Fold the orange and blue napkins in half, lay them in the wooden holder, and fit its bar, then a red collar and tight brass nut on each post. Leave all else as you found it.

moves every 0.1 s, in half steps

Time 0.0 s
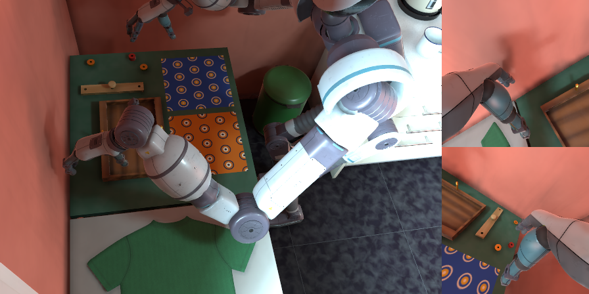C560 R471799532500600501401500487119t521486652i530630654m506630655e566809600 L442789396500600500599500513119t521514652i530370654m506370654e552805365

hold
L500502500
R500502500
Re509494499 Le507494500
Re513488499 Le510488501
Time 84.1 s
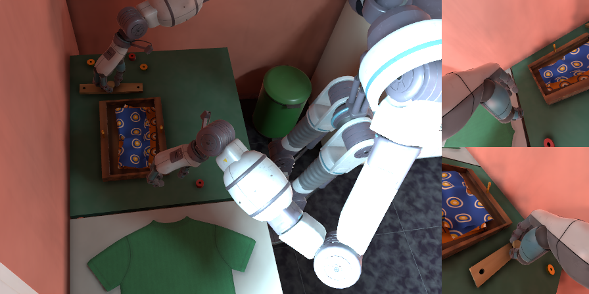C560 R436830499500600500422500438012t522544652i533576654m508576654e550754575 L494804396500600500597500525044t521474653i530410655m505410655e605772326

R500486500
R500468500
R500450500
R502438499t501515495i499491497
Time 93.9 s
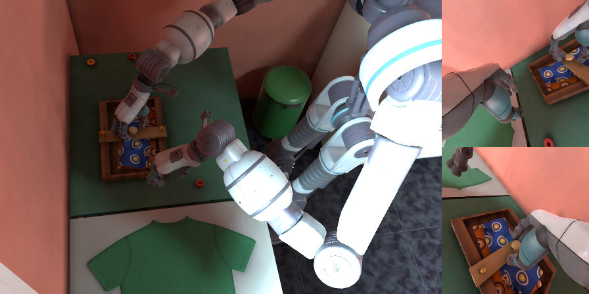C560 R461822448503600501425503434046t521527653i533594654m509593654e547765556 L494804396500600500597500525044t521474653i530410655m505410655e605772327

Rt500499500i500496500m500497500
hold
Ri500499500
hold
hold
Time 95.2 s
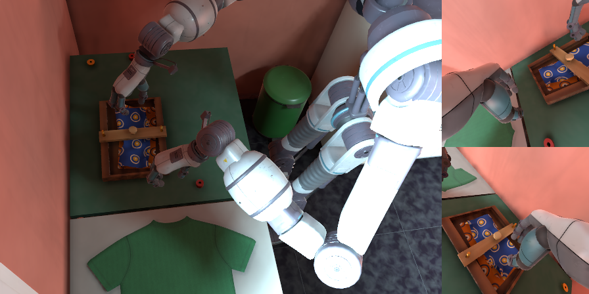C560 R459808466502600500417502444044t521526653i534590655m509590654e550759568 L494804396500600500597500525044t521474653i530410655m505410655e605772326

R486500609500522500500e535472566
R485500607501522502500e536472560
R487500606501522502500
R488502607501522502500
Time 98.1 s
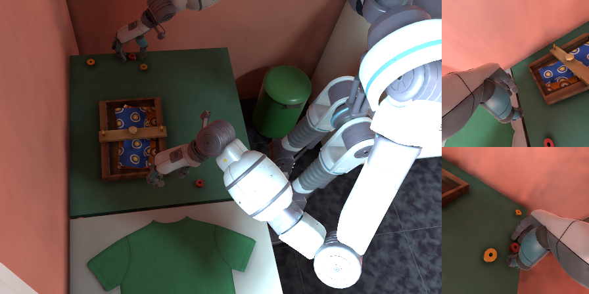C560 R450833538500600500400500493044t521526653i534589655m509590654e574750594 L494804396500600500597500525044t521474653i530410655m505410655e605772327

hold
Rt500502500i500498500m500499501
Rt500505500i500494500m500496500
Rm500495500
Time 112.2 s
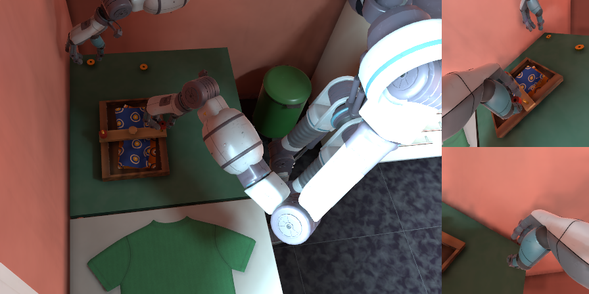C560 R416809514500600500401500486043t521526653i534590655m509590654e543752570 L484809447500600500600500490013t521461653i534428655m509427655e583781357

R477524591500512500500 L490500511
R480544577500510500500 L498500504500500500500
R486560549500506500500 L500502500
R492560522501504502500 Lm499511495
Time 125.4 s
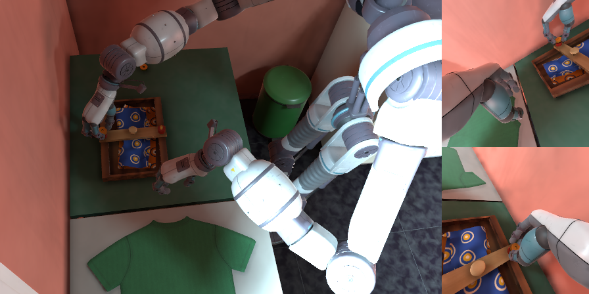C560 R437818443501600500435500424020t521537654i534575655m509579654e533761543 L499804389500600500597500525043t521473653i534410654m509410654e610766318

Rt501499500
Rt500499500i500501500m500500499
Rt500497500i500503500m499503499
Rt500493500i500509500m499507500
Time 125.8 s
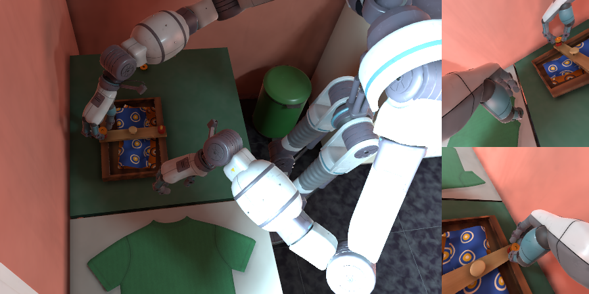C560 R437818443500600500435500424023t521535654i534577655m509580654e533761542 L499804389500600500597500525043t521473653i534410654m509410654e610766318

Rt500492500i500511500m499511500
Rt500493499i500510500
Rm500503500
hold
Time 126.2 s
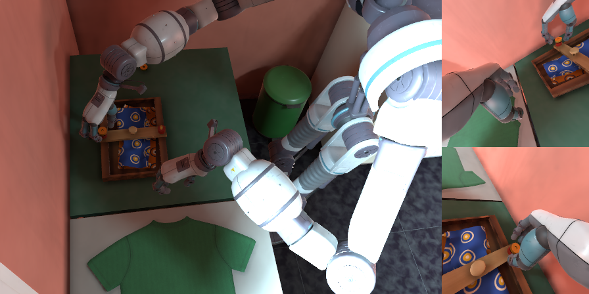C560 R437818443500600500435500424043t521526653i534589655m509591654e533761542 L499804389500600500597500525043t521473653i534410654m509410654e610766318

hold
hold
R490506492
R481512481
R489510469
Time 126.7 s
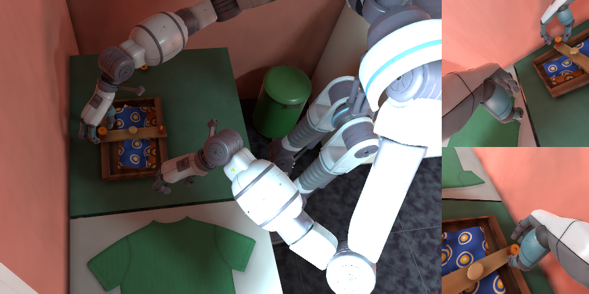C560 R435819441500600500435500424043t521526653i534589655m509590654e531761540 L499804389500600500597500525043t521473653i534410654m509410654e610766318

R503504460
R497500454t501505500
R479498459t501508500
R459498477t500510500
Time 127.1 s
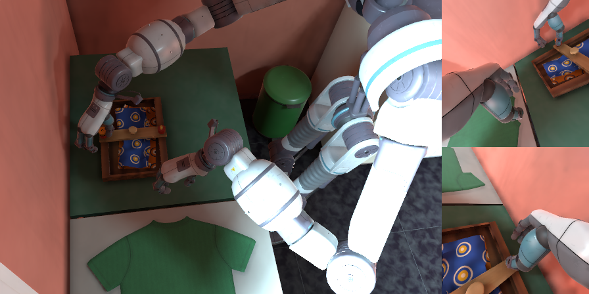C560 R434820433500600500435500424047t524522653i534589655m509590654e529761533 L499804389500600500597500525043t521473653i534410654m509410654e610766319

R451500501t497508500
R460502526t495505499
R477502546t494501499
R502502551t495498500
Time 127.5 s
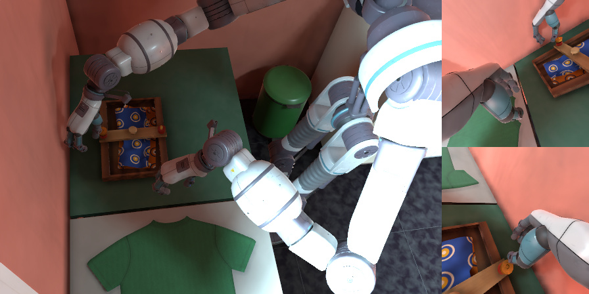C560 R426820435500600500435501424035t523534652i534589655m509590654e526758530 L499804389500600500597499525043t521473653i534410654m509410654e610766318

R524502544t496494501
R541502523t499491501
R548502500t501490501
R540500474t504492501
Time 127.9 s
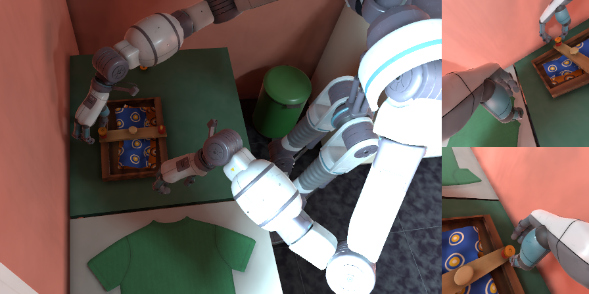C560 R432820441500600500435500424043t515526653i534589655m509590654e531760538 L499804390500600500597500525043t521473653i534410654m509410654e610766319

R525500458t507497501
R500500452t508501501
R477500457t506506500
R460498475t503509500e473482465
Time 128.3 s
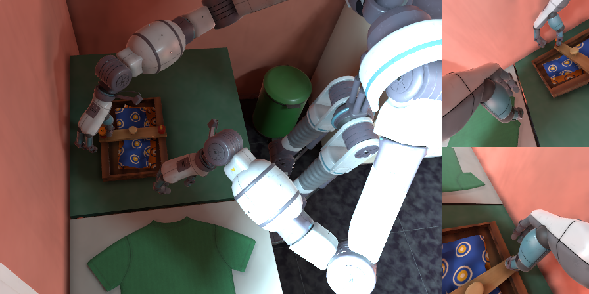C560 R433820433500600500435500424051t525518654i534589655m509590654e529761532 L499804389500600500597500525043t521473653i534410654m509410654e610766318

R453500501t499510499
R461500528t496508499
R477502546t494503499
R501502549t493499500
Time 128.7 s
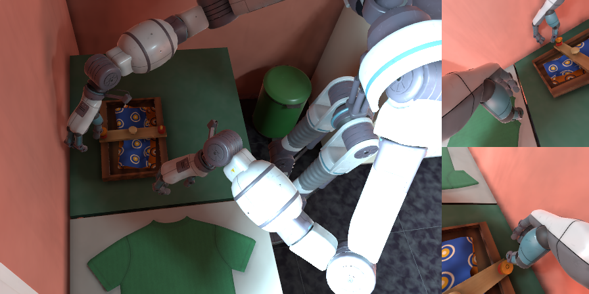C560 R426820435500600500435500424034t526535652i534589655m509590654e526758531 L499804389500600500597500525043t521473653i534410654m509410654e610766318

R522504545t493493501
R542504525t496490502
R550504504t500488502
R542500473t504491501
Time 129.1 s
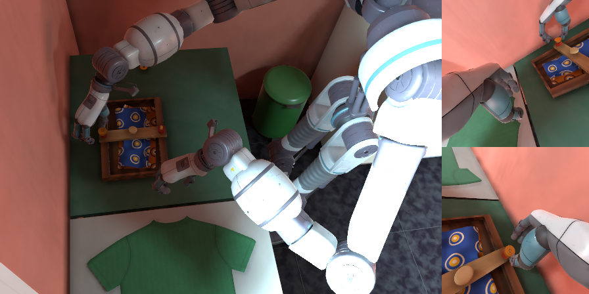C560 R432820442500600500435500424043t515526653i534589655m509590654e530760538 L499804390501600500597499525043t521473653i534410654m509410654e610766319

R524498456t506496501
R499498451t507501500
R477500460t505505500
R460500478t502508499
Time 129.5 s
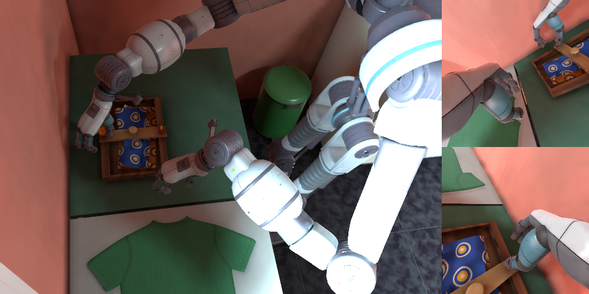C560 R433820433500600500435500424051t524518654i534589655m509590654e529761532 L499804389500600500597500525043t521473653i534410654m509410654e610766318

R453500501t499509499
R461500528t495508499
R474502545t493504499
R499504550t492499500
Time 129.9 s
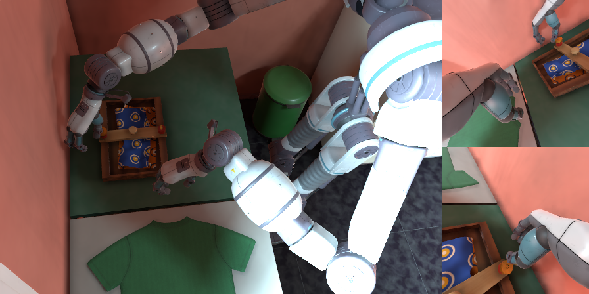C560 R426820435500600500435500424035t525534652i534589655m509590654e526758530 L499804389500600500597500525043t521473653i534410654m509410654e610766318

R524504544t494494501
R542504525t497491501
R549502502t500490502
R540500474t504492501
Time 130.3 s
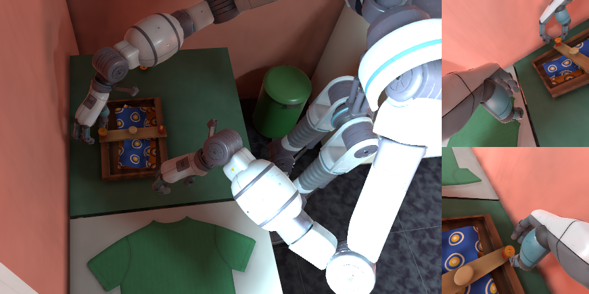C560 R431820442500600500435500424040t515529652i534589655m509590654e531760538 L499804390501600500597499525043t521473653i534410654m509410654e610766319

R525498458t506496501
R500500452t507501500
R477500457t506506500
R462500477t503509500
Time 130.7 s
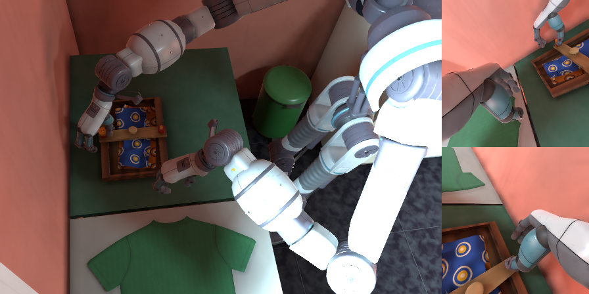C560 R433820433500600500435500424052t524517654i534589655m509590654e529761532 L499804389500600500597500525043t521473653i534410654m509410654e610766318

R453500501t499511499
R458500527t496508499e484480501
R474502545t492505499
R499502550t493500500
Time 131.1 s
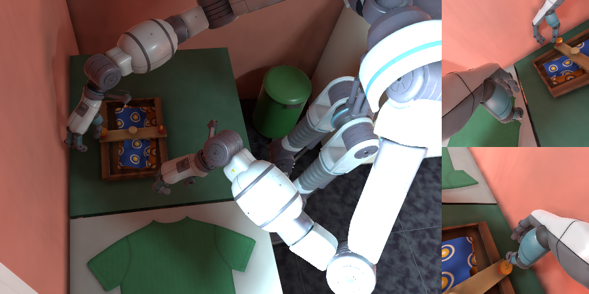C560 R426820434500600500434500425037t527532652i534589655m509590654e526758530 L499804389500600500597500525043t521473653i534410654m509410654e610766318

R525504546t493495501
R541502523t497491501
R550504504t500485502
R543502475t504489502
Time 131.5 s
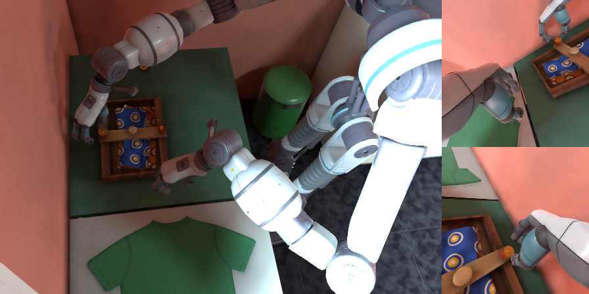C560 R432820441500600500435500424041t513528652i534589655m509590654e530760538 L499804390501600500597499525043t521473653i534410654m509410654e610766319

R527500457t508493502
R500498452t508500501
R477500457t506505500
R460500478t503507499
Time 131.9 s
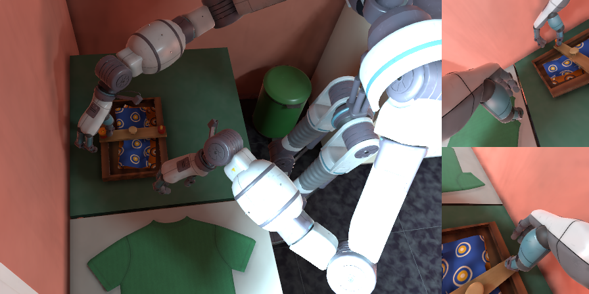C560 R433820433500600500435500424051t525518654i534589655m509590654e529761532 L499804389500600500597500525043t521473653i534410654m509410654e610766319

R453500501t499509499
R462500527t496507499
R474500545
R492502555t486505499
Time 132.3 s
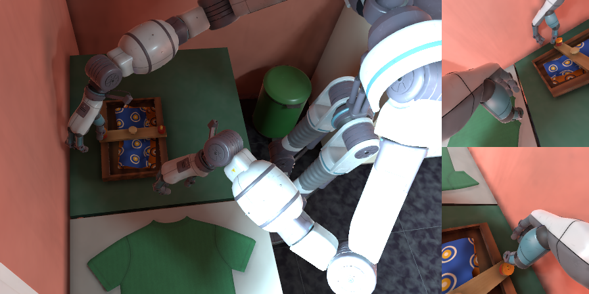C560 R427819433501600500434500425040t534529653i534589655m509590654e526759530 L499804389500600500597500525043t521473653i534410654m509410654e610766318

R516508551t486496501
R541508531t488489502
R550508515t489480503
R544508517t492469505
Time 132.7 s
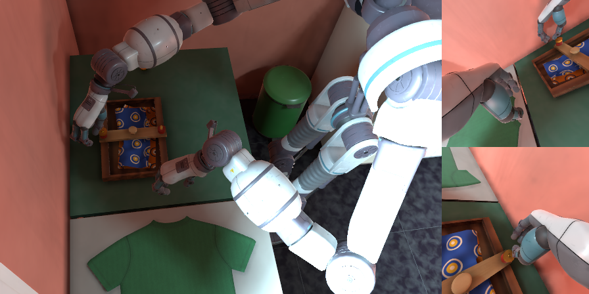C560 R431820439499600500434499425015t517554646i534589655m509590654e530760537 L499804389501600500597499525043t521473653i534410654m509410654e610766318

R535506525t497460507
R529504527t501451509
R526504526501496497500t503443509
R527504523502472496500t505436508
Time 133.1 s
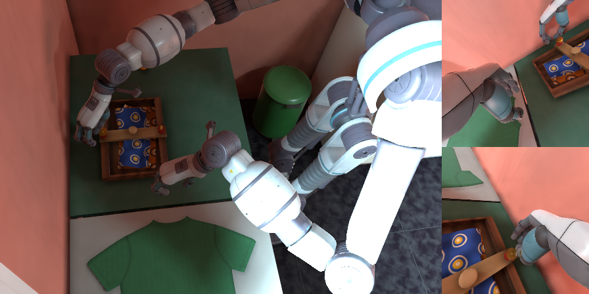C560 R432820440499600499436498423011t512558644i534589655m509590654e531761539 L498805389501600500597499525043t521473653i534410654m509410654e610766318

R526504522503450498500t508431507
R525506520503462498500t514432506
R519516514501486497500t515468500
Rt503518502
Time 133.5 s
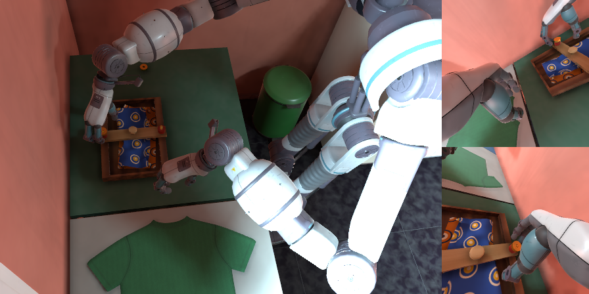C560 R437821444500600500456500410077t523492652i534589655m509590654e530758541 L500804390500600500597500524043t521473653i534410654m509410654e610766319

Rt499532502
Rt498527500
Rt499514499
R501500502
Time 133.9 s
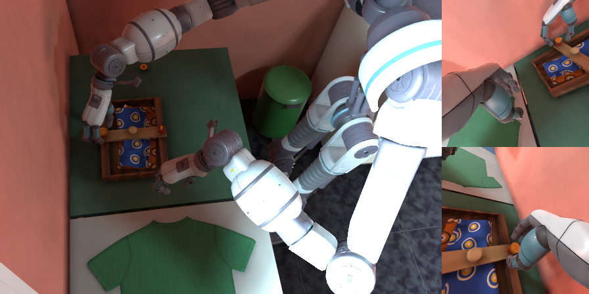C560 R436820443500600500456500410046t522523653i534589655m509590654e529757540 L499804389500600500597499525043t521473653i534410654m509410654e610766318

R503504501
hold
hold
hold
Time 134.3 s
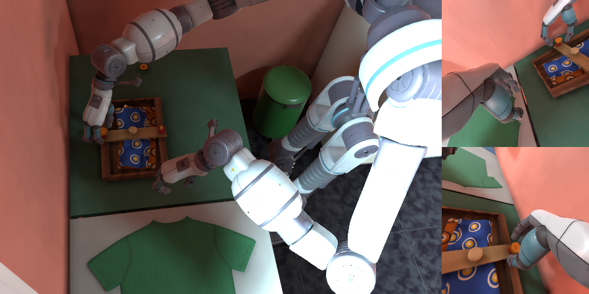C560 R436821443500600500456500410043t521526653i534589655m509590654e529758540 L499804389500600500597500525043t521473653i534410654m509410654e610766318

hold
R500498500t500502500i500498500m500498500
R500496500t500503500
R500496500t501515497i499492498m500493498
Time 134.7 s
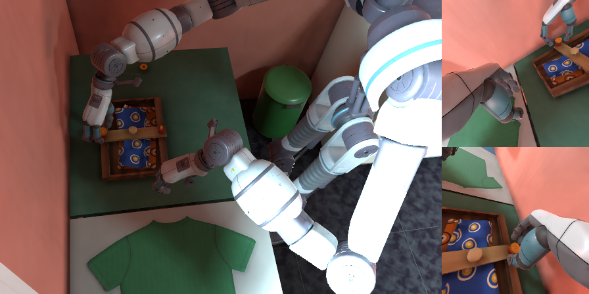C560 R436820443500600500456500410039t522528653i534587654m509588654e529757540 L499804389500600500597500525043t521473653i534410654m509410654e610766318

Rt500501500i500498500m500498500
Rt500501501i500497501m500497501
Rt499495501m500498501
Ri500495500m500496500
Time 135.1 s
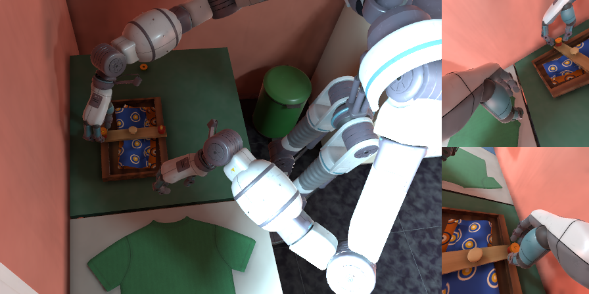C560 R436820443500600500456500410033t521530653i533583655m509583654e529757541 L499804389500600500597500525043t521473653i534410654m509410654e610766318

Ri500494500m500495500
Ri500494500m500496500
Ri500494500m500496500
Ri500494500m500495500
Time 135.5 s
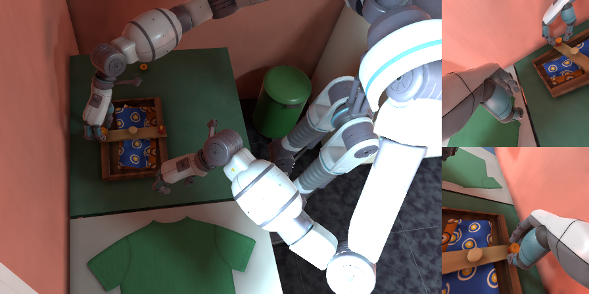C560 R436820443500600500456500410027t521529653i534576655m509578654e529757541 L499804389500600500597500525043t521473653i534410654m509410654e610766318

Ri500494500
Rt501506499i500496499m500498499
Rt502520495i498491496m500493496
Rt503532490i497485493m499487493
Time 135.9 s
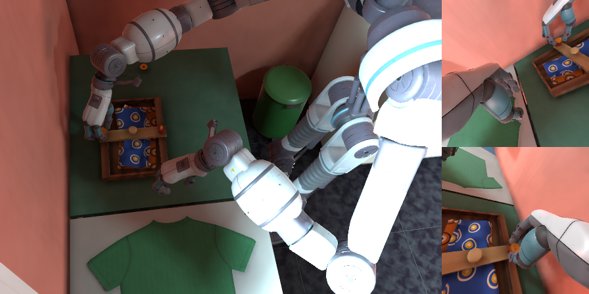C560 R436820442500600500456500410018t522535652i533572654m509576653e529757540 L499804389500600500597500525043t521473653i534410654m509410654e610766318

Rt503533489i497483493m499485493
Rt503532489i497482493m499484493
R500498500500504500500
R500500500500524500500
R500500500500546500500
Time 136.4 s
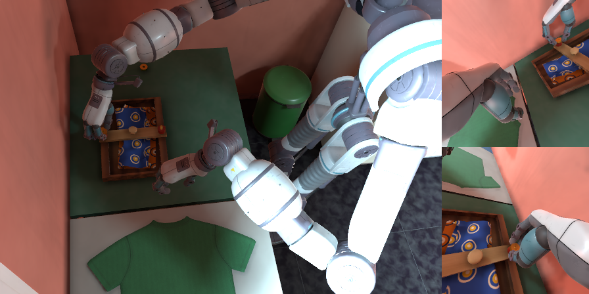C560 R436820443501600500450500413016t521536652i534571654m509575653e530758541 L499804389500600500597500525043t521473653i534410654m509410654e610766318

R499500503500558500500
R498500501500560500500
R498500501501560502500t508528490i497485494m499485493
R498500501501562502500t511531489i496485494m499483493
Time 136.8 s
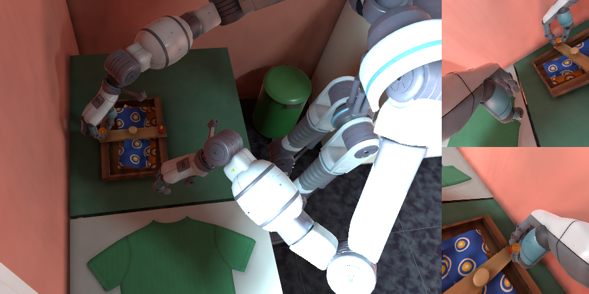C560 R436820442501600500419501441015t514537651i534569654m509576654e536765540 L499804389500600500597500525043t521473653i534410654m509410654e610766318

R497500502501562502500t513531489m499482492e524534468
R498498504501562502500t516531489
R498500504503562501500
R498500504502564499500t518531489m499481491
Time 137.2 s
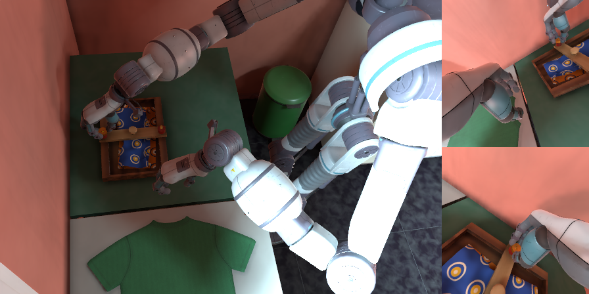C560 R436820442500600499402500481014t512538651i534568653m509577654e541772531 L499804389500600500597500525043t521473653i534410654m509410654e610766318

R499500506502564499500
R500500507503560501500t521532488m499480490
R499500510504540500500t511533488i497486495m498474489
Rt500520493i498491497m498480492
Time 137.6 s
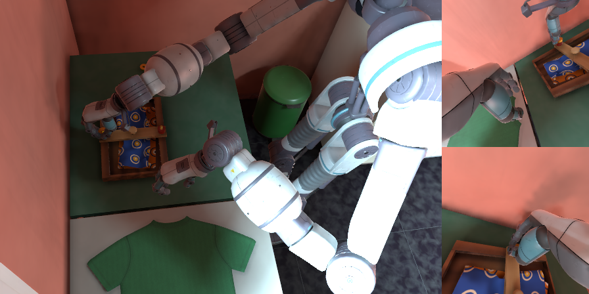C560 R435820441500600499402500518002t532549649i532564652m509578655e543776519 L499804389500600500597499525043t521473653i534410654m509410654e610766318

Rt493499500i500498499m499494498
Rt490488503i500501500m501503500
Rt490488503m501504500
Rt490488503i500501500
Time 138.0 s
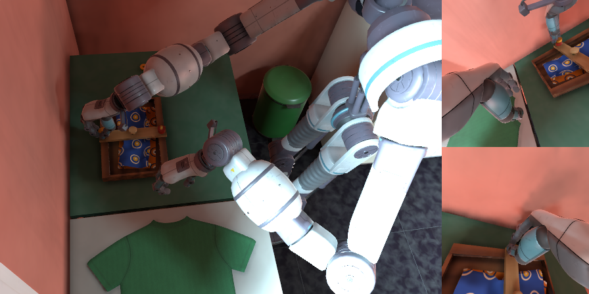C560 R435819442499600499402500520006t533547650i533568654m509579655e543776519 L499804389501600500597499525043t521473653i534410654m509410654e610766319

Rt491490502m500502499
Rt494494500i500501498m500503499
Rt494492501i500508499m499507500
Rt494488501i499516499m500508500
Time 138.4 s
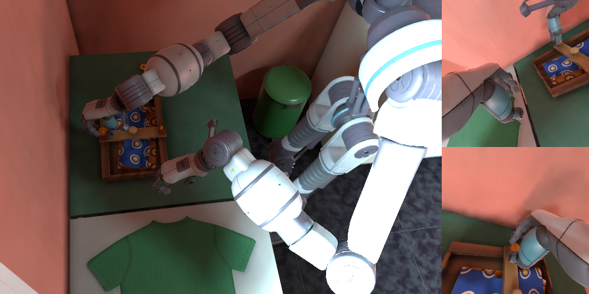C560 R436819442500600500402500521022t525535652i534572654m510582654e543776519 L499804389500600500597500525043t521473653i534410654m509410654e610766319

Rt496490501i500518500m500505500
Rt499497501i500512501m500501500
Rt501502500i500503501
R501502497500494500500i500498501e496494512
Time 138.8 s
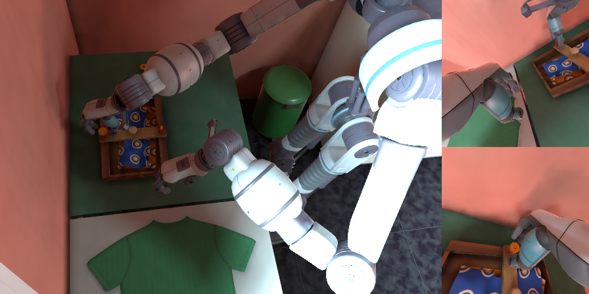C560 R436820443500600500402500520043t520526653i534591654m509588655e543776519 L499804389500600500597500525043t521473653i534410654m509410654e610766319

R500502500500464500500t501502500
R499500503500430500500
R499500503497412499500
R500498500497408499500
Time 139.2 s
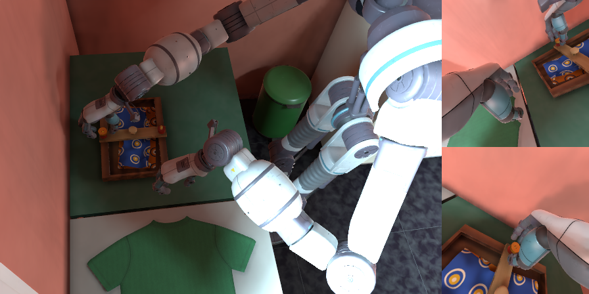C560 R436820443500600501402500479040t521528653i534588654m509588655e540772531 L499804389500600500597500525043t521473653i534410654m509410654e610766318

R500498500497410499500
R500498500497414499500
R498498501497420499500
R498500501496422498500e455446515
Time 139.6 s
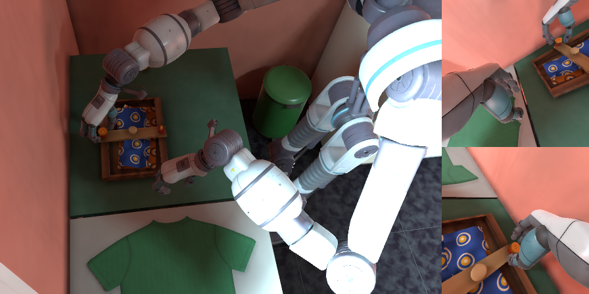C560 R436820443499600502433501426040t521528653i534588655m509588655e533761542 L499804389500600500597500525043t521473653i534410654m509410654e610766318

R498498501496436498500e457450506
R497496499497466499500
hold
hold
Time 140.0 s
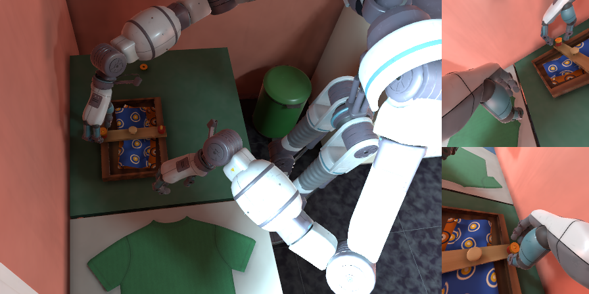C560 R436820443499600501457500410040t521528653i534588654m509588655e527754543 L499804389501600500597499525043t521473653i534410654m509410654e610766319

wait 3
R500502500
hold
R501500502
hold
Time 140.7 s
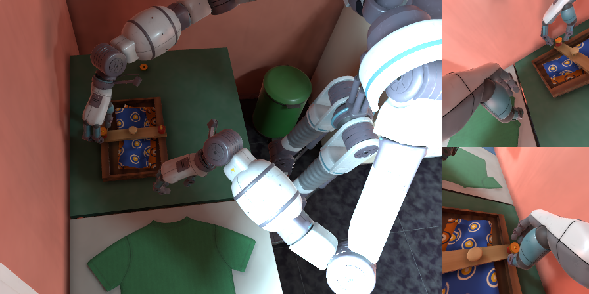C560 R436820443500600500457500410040t521528653i534588654m509588655e527754543 L499804389500600500597500525043t521473653i534410654m509410654e610766318

hold
Rt500501500i500499500m500498500
Rt500505500i500495500m500495500
Rm500495500
Rt500505500i500495500m500495500
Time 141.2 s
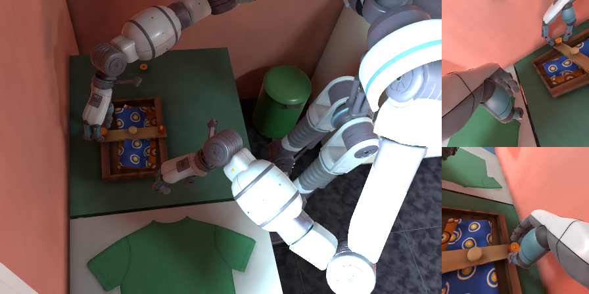C560 R436820443500600500457500410031t521532653i534584655m509583655e527754543 L499804389500600500597500525043t521473653i534410654m509410654e610766318

Rt500504500i500495500m500495500
Rt500504500i500495500m500495500
Rt500504500i500495500m500495500
Rt500499500i500495500m500495500
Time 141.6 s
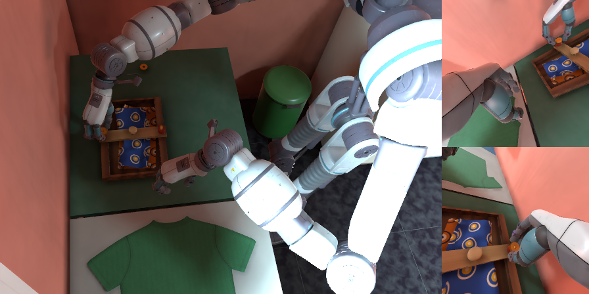C560 R436820443500600500457500410023t521535654i534578655m509578655e527754543 L499804389500600500597500525043t521473653i534410654m509410654e610766318

Ri500499500m500498500
Rt501514496i499495498m500495497
Rt503529491i498489496m499489495
Rt504539485i497483494m499484492
R499500498500502500500t504536486
